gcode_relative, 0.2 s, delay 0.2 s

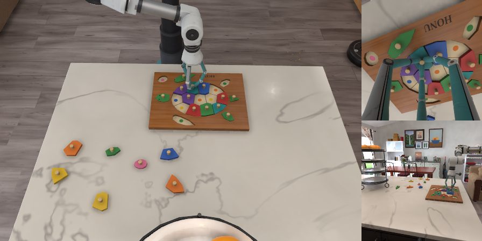R 362 -551 32, 3 0 -100, 89 -46 3, 8, tips 0 -10 198, 9 5 199, -9 5 198. Base. Camera 697 -1412 1013, -25 55 -80, 91 41 0

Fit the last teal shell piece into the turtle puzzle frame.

G91 G1 X-0.9 Y0.2 Z8.5 A0.0 B0.0 C0.0 S19.2
M100 (thumb) 0.0 -5.0 -0.1
M100 (index) 6.0 3.7 0.4
M100 (middle) -4.9 2.6 0.4
